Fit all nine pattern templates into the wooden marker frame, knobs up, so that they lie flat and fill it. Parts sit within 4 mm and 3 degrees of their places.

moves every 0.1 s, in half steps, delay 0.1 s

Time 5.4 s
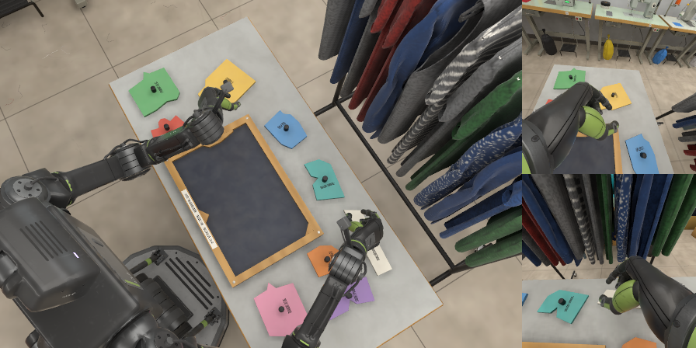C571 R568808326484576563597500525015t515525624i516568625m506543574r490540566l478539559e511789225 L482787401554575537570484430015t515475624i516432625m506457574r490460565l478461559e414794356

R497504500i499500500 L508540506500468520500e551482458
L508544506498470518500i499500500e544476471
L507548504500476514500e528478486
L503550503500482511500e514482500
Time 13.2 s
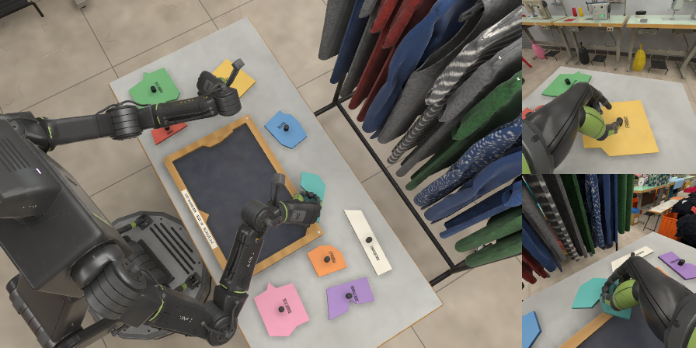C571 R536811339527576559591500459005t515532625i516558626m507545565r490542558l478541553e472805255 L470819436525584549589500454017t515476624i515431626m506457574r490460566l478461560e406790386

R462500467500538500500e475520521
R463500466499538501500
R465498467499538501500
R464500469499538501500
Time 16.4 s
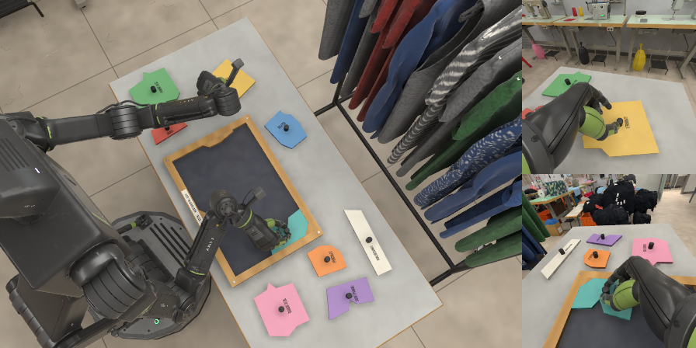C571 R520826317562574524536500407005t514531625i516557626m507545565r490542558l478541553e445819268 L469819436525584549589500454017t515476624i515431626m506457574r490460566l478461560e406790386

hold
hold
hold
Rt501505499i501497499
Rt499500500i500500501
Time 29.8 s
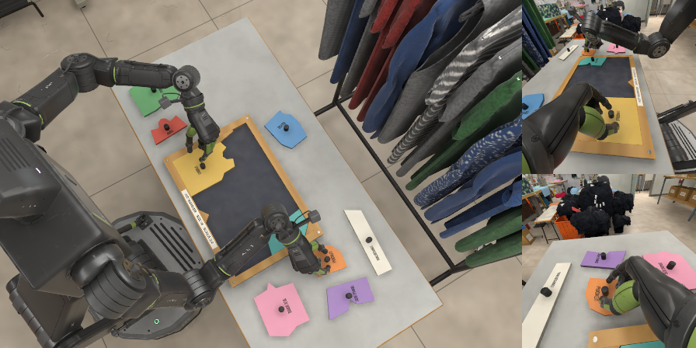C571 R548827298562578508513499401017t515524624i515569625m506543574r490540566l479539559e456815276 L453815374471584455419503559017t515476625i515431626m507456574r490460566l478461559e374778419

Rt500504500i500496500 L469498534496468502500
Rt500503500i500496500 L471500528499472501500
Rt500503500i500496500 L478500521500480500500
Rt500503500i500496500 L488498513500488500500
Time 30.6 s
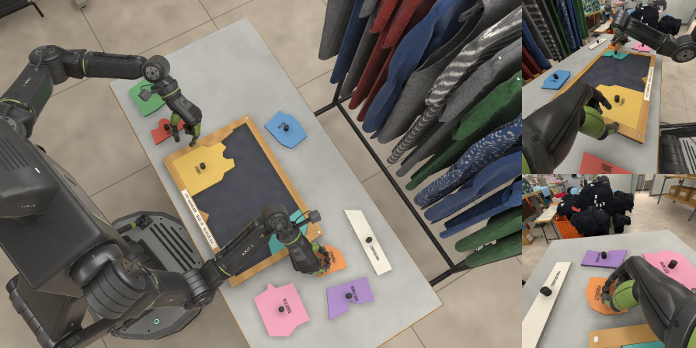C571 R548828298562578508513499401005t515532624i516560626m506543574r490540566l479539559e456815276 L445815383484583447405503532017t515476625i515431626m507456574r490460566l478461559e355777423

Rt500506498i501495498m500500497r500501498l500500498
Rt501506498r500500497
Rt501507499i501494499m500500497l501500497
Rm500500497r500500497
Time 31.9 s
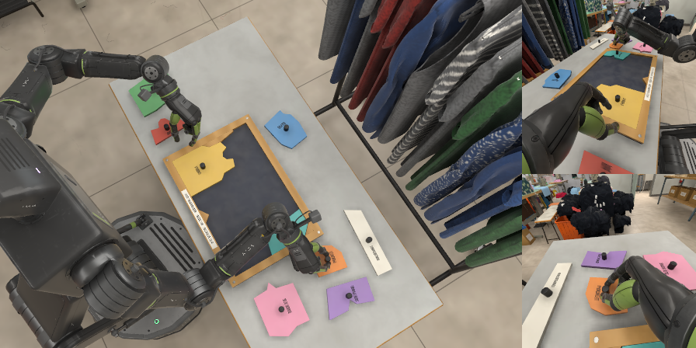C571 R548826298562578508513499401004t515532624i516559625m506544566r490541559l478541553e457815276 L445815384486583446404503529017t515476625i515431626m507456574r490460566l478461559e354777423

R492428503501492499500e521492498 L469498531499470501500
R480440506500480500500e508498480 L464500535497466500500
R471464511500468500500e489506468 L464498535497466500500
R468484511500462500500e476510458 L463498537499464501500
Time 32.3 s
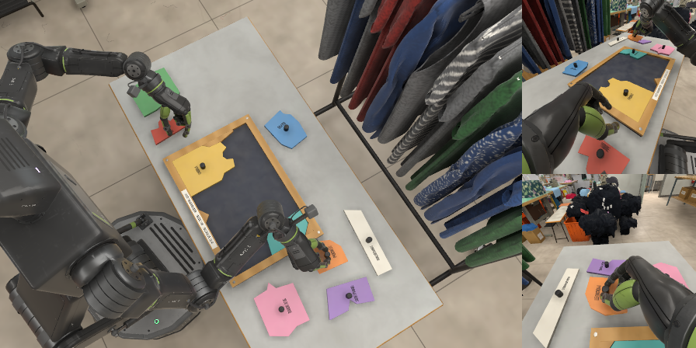C571 R545813299561578515524500403004t515532624i516559625m506544566r490541559l478541553e459814275 L439816391498582442400502507017t515476625i515431626m507456574r490460566l478461559e342774424

R469494512500460500500e474510454 L463498537499464501500
R469498512500462500500e474508454 L463500537499464501500
R469500512500462500500e476504453 L464504535499464501500
R469500512501462501500e476500450 L469512531499468501500
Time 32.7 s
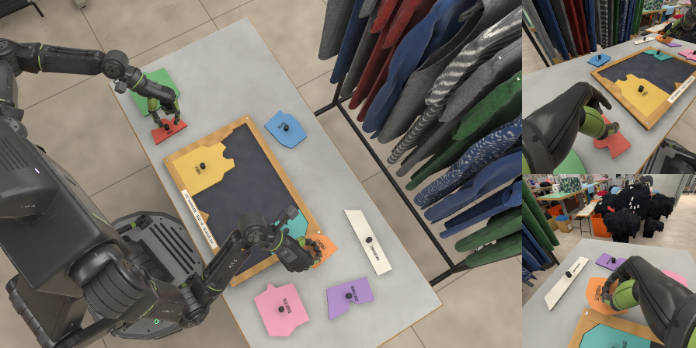C571 R538812303554578532551499414004t515532624i516559625m506544566r490541559l478541553e454816265 L431816399513581443402501479017t515476625i515431626m507456574r490460566l478461559e327768422

R469498512500462500500e478498450 L474520525499474501500
R471498514500462500500e480496451 L484522515500484500500
R471498514500462500500e483494448 L490522507500492500500
R471498514503462500500e485490448
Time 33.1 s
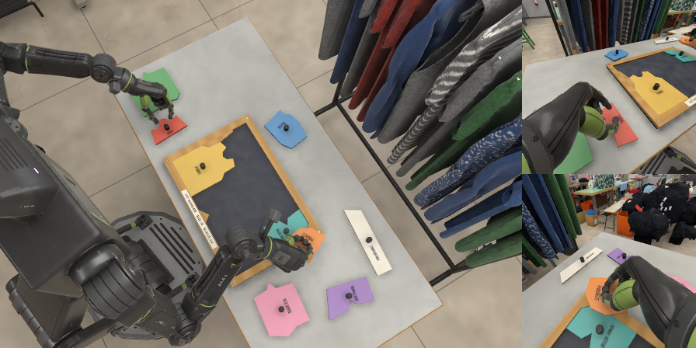C571 R531812307542578546574499432004t515532624i516559625m506544566r490541559l478541553e449816254 L427820404522581445407501463017t515476625i515431626m507456574r490460566l478461559e320764420

R471500514501462501500
R469498512500462500500 L500498497
R472498512500462500500
R471498514500462500500
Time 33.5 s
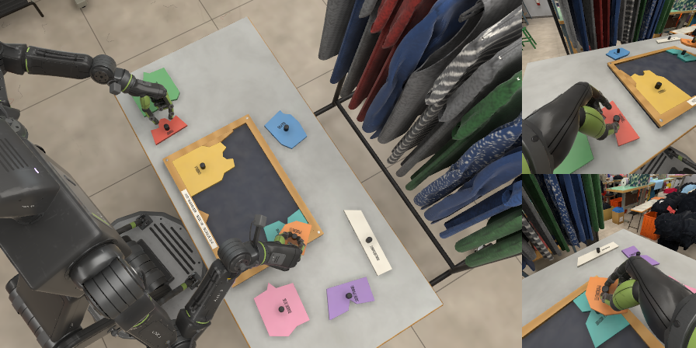C571 R524812311527578556590500456004t515532624i516559625m506544566r490541559l478541553e446813243 L427821405522581445407500463017t515476625i515431626m507456574r490460566l478461559e319765420

R471498514503462500500
R472498515501462501500e505472450
R472498515500462500500e512468451
R472498515500462500500
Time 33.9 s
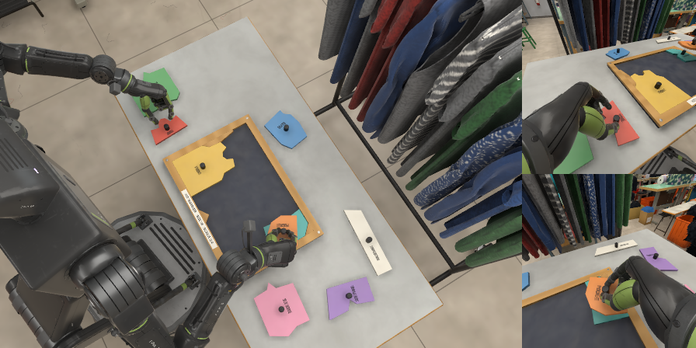C571 R517812315510578562599500484004t515532624i516559625m506544566r490541559l478541553e447808233 L427821405522581445407500463017t515476625i515431626m507456574r490460566l478461559e319765420

R472498515500462500500
R472498515500462500500
R472498515501462501500
R471498517501462501500
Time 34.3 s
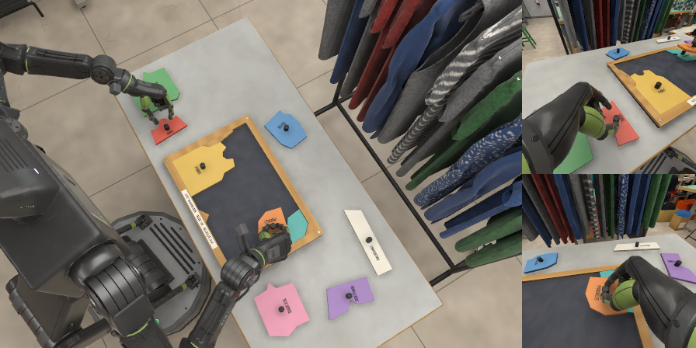C571 R510812318492578561599500514004t515532624i516559625m506544566r490541559l478541553e450801224 L427821404522581445407500463017t515476625i515431626m507456574r490460566l478461559e319765420

R472498518501462499500
R472500518500462500500
R472498518501462501500
R472498518501462501500
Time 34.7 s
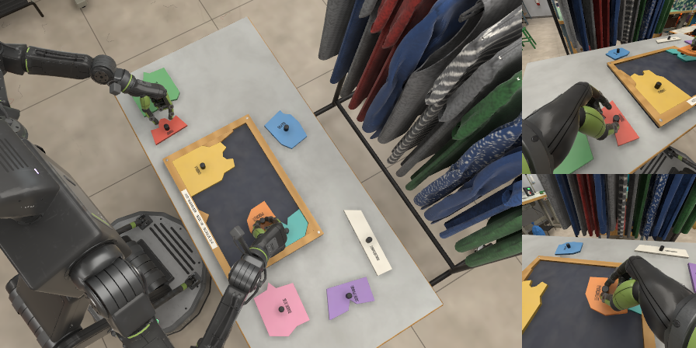C571 R503812322474578556591500542004t515532624i516559625m506544566r490541559l478541553e457793219 L427821404522581445407500463017t515476625i515431626m507456574r490460566l478461559e319765420

R472498518500462500500
R471498519500462500500
R471496519500464500500
R469496518500462500500t502507498i500495499r500501499
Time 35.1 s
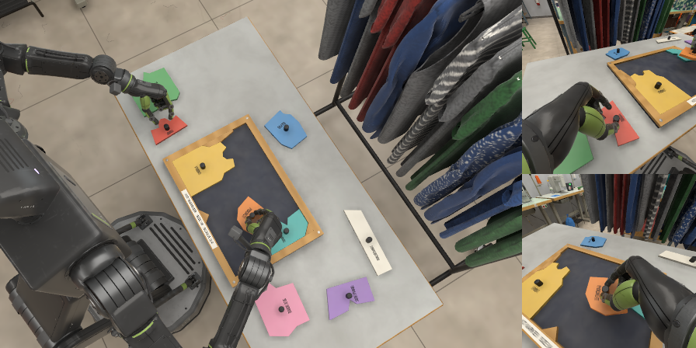C571 R496813326459578547575500566004t515532624i516559625m506544566r490541559l478541553e465786218 L427821404522581445407500463017t515476625i515431626m507456574r490460566l478461559e319765420

R469498518501462501500
R470498521501462501500
R470498521500462500500
R470496521501462499500
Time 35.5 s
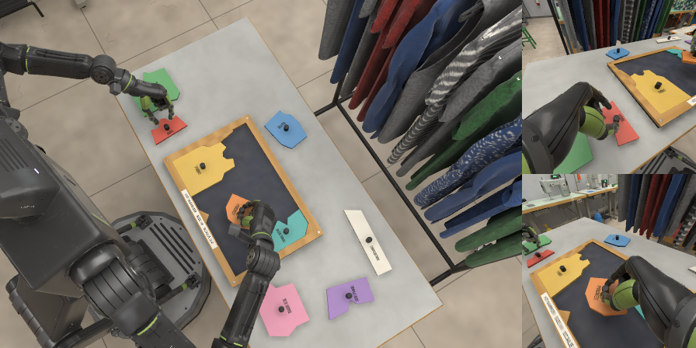C571 R489813330447578533552500585004t516533624i515560626m506544566r490542558l479541553e473785223 L427821404522581445407500463017t515476625i515431626m507456574r490460566l478461559e319765420

R468498520500462500500
R468498520500462500500
R468496520500462500500t500505499i501493498
R468496520500464500500
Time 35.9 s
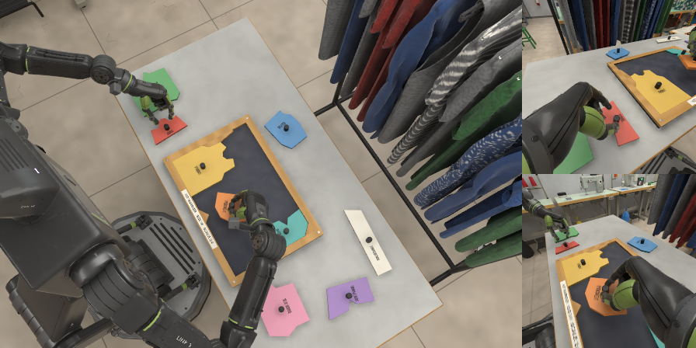C571 R482813334440578516525500597004t516533624i515560626m506544566r490542558l479541553e478788232 L427821405522581445407500463017t515476625i515431626m507456574r490460566l478461559e319765420

R468498520500464500500
R468498520500462500500
R468498520500462500500
R467496521500462500500
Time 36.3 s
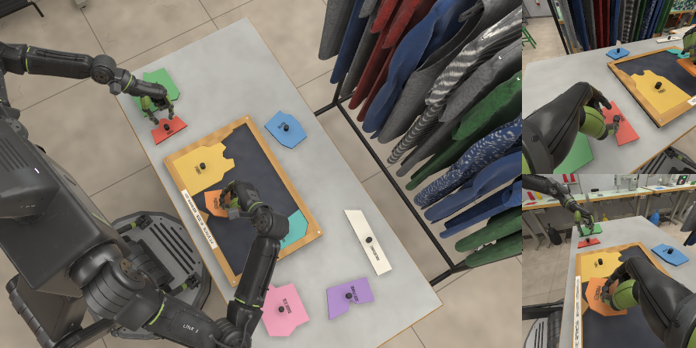C571 R475813338438578498497500600004t516533624i516559626m506544566r490542558l479541553e482792244 L427821405522581445407500463017t515476625i515431626m507456574r490460566l478461559e319765420

R468500520500464500500
R472520515500470500500
R479538511501478501500
R490538505503488500500
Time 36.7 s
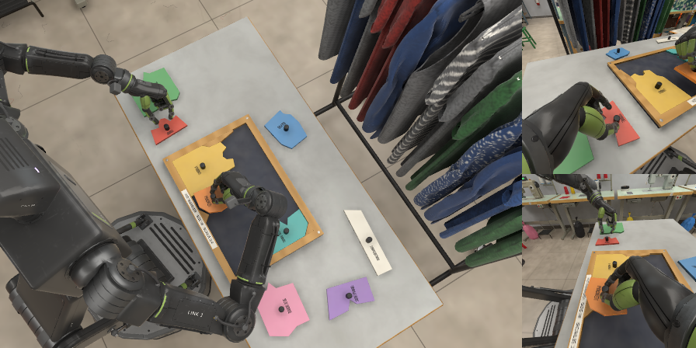C571 R468816342440578482472501596004t516533624i516559626m506544566r490542558l479541553e484794257 L427821405522581445407500463017t515476625i515431626m507456574r490460566l478461559e319765420

R497528500
R500518497
R500508497
hold
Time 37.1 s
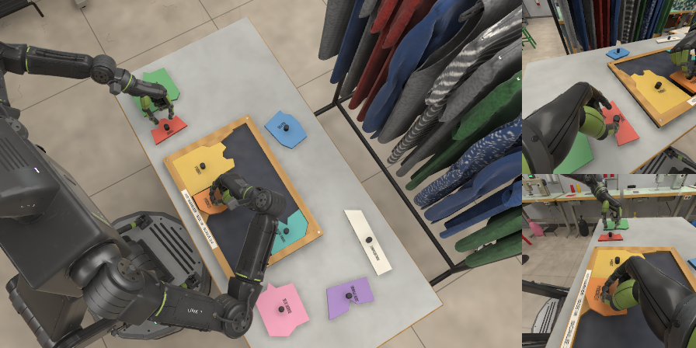C571 R468822342441578481469500595004t516533624i516559626m506544566r490542558l479541553e483797259 L427821405522581445407500463017t515476625i515431626m507456574r490460566l478461559e319765420

hold
R499498499
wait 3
R500498497
Rt499506498i501494498m500501499
hold
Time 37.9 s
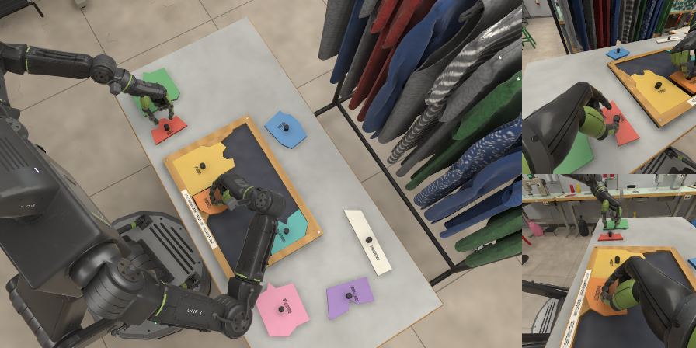C571 R468822342441578481469500595004t516533624i516559626m506544566r490542558l479541553e483797259 L427821405522581445407500463017t515476625i515431626m507456574r490460566l478461559e319765420

R501498499
hold
hold
R499502501501496501500
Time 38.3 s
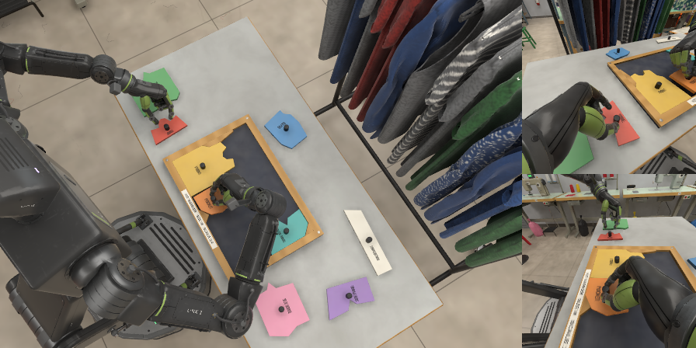C571 R468822342441578481469500595004t514533624i516559626m506545565r490542558l479541553e483797259 L427821405522581445407500463017t515476625i515431626m507456574r490460566l478461559e319765420

R499506507503494503500
R499506504
R500506500t502506498
R500506497
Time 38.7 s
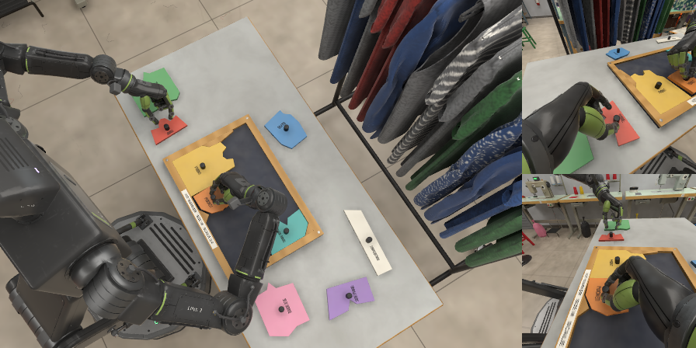C571 R468823343440578480466498594004t514533624i516559626m506545565r490542558l479541553e482797261 L427821405522581445407500463017t515476625i515431626m507456574r490460566l478461559e319765420

R499506499
R496504499
R493500499
R490498499
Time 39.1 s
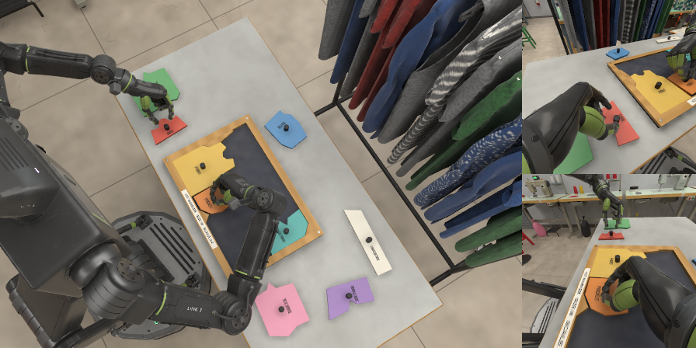C571 R468825343440578480466498594004t515533624i516559626m506545565r490542558l479541553e482798261 L427821405522581445407500463017t515476625i515431626m507456574r490460566l478461559e319765420

R490498499
R492500500
R494502500
R499504499
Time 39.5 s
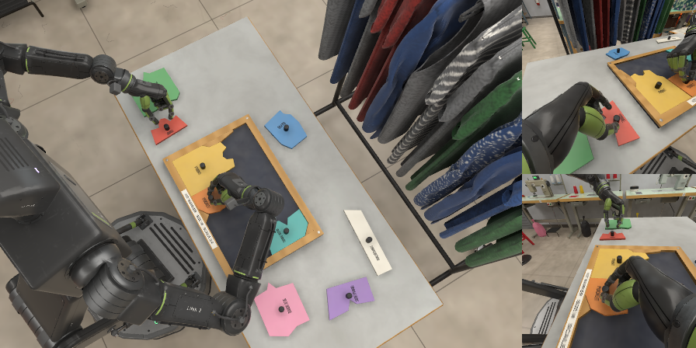C571 R466825343440578480466498594005t516532624i516559625m506545565r490542558l479541553e481798261 L427821405522581445407500463017t515476625i515431626m507456574r490460566l478461559e319765420

R500506497
hold
R499500499
hold
hold
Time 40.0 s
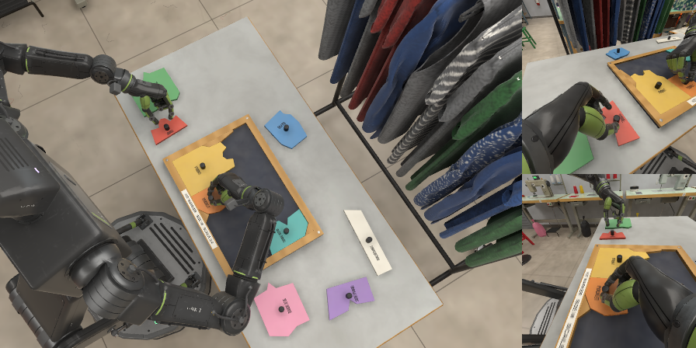C571 R466826343440578480466498594005t516532624i516559625m506545565r490542558l479541553e481798260 L427821405522581445407500463017t515476625i515431626m507456574r490460566l478461559e319765420

Rt500503499i500498499
Rt499500500i500500501
Rt500498500i500502500
Rt500496500i500504500
Rt500496500
Ri499505500m500500501r500500501l500500501
Rt500499500m500499505r500500502
